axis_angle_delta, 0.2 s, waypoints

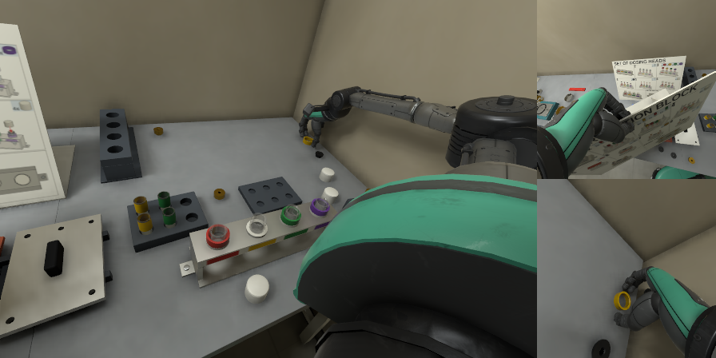R 432 -750 17, -4 -16 -99, 89 -45 4, 48, tips 15 15 124, 23 78 125, 7 78 125, -10 40 66, -21 39 60. L 490 178 448, -11 -33 -94, -99 -8 14, 0, tips 15 -37 124, 21 -48 125, 4 -49 123, -13 -47 121, -28 -49 109. Base. Head -52 32. Camera 158 -71 391, 39 -67 -63, -77 -62 18

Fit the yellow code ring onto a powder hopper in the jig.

right position: -0.1 -0.1 -0.2; gripper: 4.9; thumb: 0.0 0.0 0.0; index: 0.0 0.0 0.0; middle: 0.0 0.0 0.0; ring: 0.0 0.0 0.0; little: 0.1 0.1 0.0
left position: 0.0 0.0 0.1; thumb: 0.4 -3.8 -2.1; index: -0.3 3.2 -2.0; middle: 0.0 0.4 -0.2; ring: 0.2 0.7 -0.4; little: 0.0 0.0 0.0
base: 0.0 0.0 0.0
